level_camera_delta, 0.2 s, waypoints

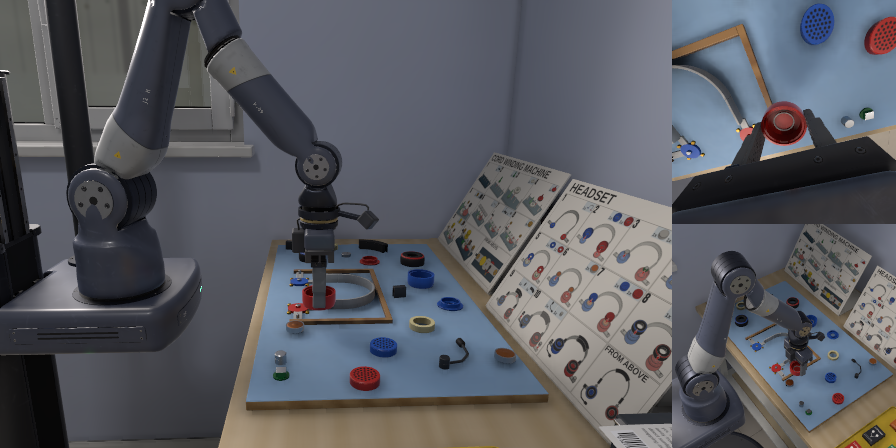R -27 325 777, 0 100 0, 6 0 -100, 56. Base. Camera 409, 0 25 97, 100 -1 0

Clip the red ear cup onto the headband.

R489498548501500500489 B500500500
